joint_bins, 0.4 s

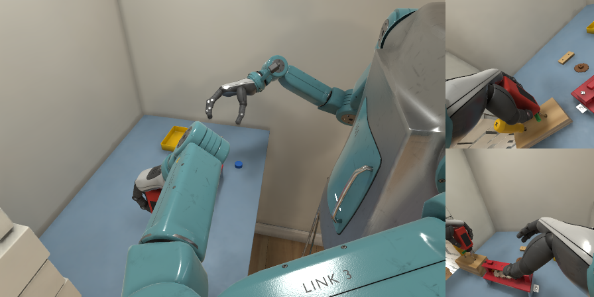R joints 3 29 9 117 75 -63 22, 438 -205 242, 3 82 -57, 100 3 10, 70, tips 15 4 125, 24 89 126, 6 89 126. L joints 78 35 -90 114 36 -83 87, 485 109 197, 1 -1 -100, -100 -6 -1, 36, tips 15 -19 124, 24 -69 126, 6 -69 126. Torso joints 372. Base. Camera 254 418 657, 22 -74 -63, -96 -29 0

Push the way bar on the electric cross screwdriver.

111 102 138 131 162 141 120 185 128 128 128 128 128 128 128 128 128 157 122 146 138 164 101 125 55 128 128 128 128 128 128 128 128 128 127 128 128 128
